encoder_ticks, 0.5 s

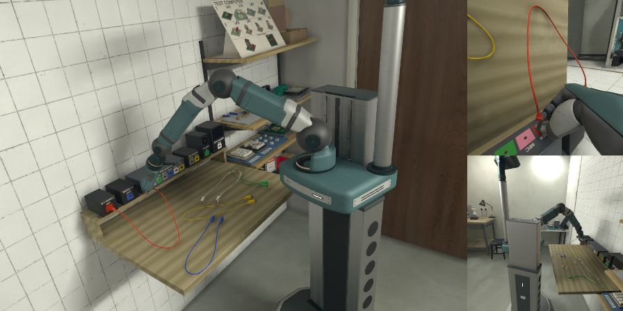R joints 49 51 85 11 -96, 476 -539 934, -13 -76 -63, 77 32 -55, 0, tips 16 37 124, 16 58 125, 7 45 63. Torso joints 697. Base. Camera 818 728 1589, -48 -78 -40, -82 56 -11
2610,2628,3013,2171,953,0,16,37,124,16,58,125,7,45,63,697,0,0,2048

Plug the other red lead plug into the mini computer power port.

2617,2649,2971,2194,952,0,19,64,112,22,31,112,7,45,63,697,0,0,2048
